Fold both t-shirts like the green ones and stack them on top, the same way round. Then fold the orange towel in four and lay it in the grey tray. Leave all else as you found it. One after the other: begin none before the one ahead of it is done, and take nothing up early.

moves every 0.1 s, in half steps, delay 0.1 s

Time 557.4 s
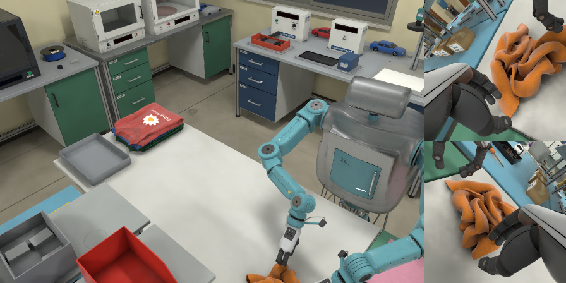C537 R561785449500600500437500422034t515522625i521571625m504571626e554736539 L577786406500600500598500519033t515477624i521429625m504429625e667728433

R500526498 L498522500
R500528498 L498524498
R500530498e505508497 L498528500
R500530498500502502500e505506497 L496526499
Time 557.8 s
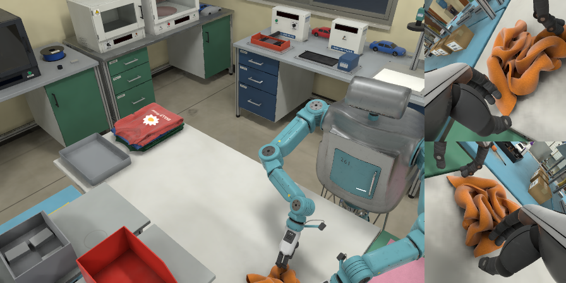C537 R561790449500600500437500422034t515522625i521571625m504571626e555738539 L576790405500600500598500519033t515477624i521429625m504429625e666731434

R502526498 L496524499
R502520500 L498518500
R500512500 L500510500
hold
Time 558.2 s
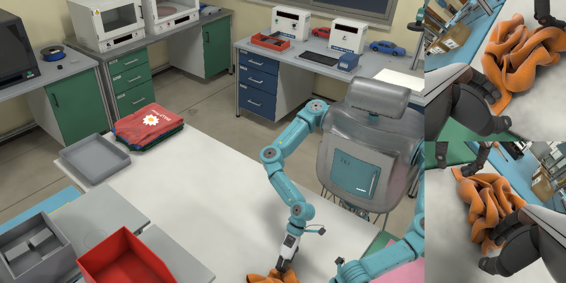C537 R561795449499600500436499423034t515522625i521571625m504571626e556740538 L576795405500600500598500519033t515477624i521429625m504429625e664733436

hold
L498502500
R500506500 L500504498
L500504500
R500508502 L500504500
